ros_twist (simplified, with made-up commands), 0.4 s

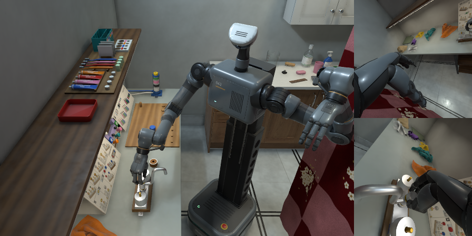R 614 -139 127, 0 1 -100, 94 35 0, 24, tips 17 27 123, 25 67 124, 6 68 124, -13 41 58. L 266 441 545, 0 0 -100, -100 0 0, 96, tips 17 13 122, 29 -106 123, 6 -107 125, -18 -107 121. Base. Camera 1124 593 1158, -58 -56 -60, -69 72 0

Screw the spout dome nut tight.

right_twist: {linear: {x: 0.002, y: 0.001, z: 0.000}, angular: {x: 0.01, y: 0.00, z: -1.01}}
right_gripper: {position: 0.009}
right_thumb: {thumb_x: 0.000, thumb_y: 0.000, thumb_z: 0.000}
right_index: {index_x: 0.000, index_y: 0.000, index_z: 0.000}
right_middle: {middle_x: 0.000, middle_y: 0.000, middle_z: 0.000}
right_ring: {ring_x: 0.000, ring_y: 0.000, ring_z: 0.000}
left_twist: {linear: {x: 0.000, y: 0.000, z: 0.000}, angular: {x: 0.00, y: 0.00, z: 0.00}}
left_gripper: {position: 0.096}
left_thumb: {thumb_x: 0.000, thumb_y: 0.000, thumb_z: 0.000}
left_index: {index_x: 0.000, index_y: 0.000, index_z: 0.000}
left_middle: {middle_x: 0.000, middle_y: 0.000, middle_z: 0.000}
left_ring: {ring_x: 0.000, ring_y: 0.000, ring_z: 0.000}
cmd_vel: {linear: {x: 0.000, y: 0.000}, angular: {z: 0.000}}
